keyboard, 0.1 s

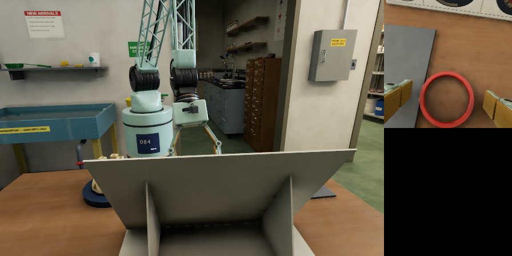R 13 357 664, 13 90 -41, -99 8 -13, 130. Camera 399, -1 29 96, 100 2 0

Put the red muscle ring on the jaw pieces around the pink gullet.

> d1 f3 s2
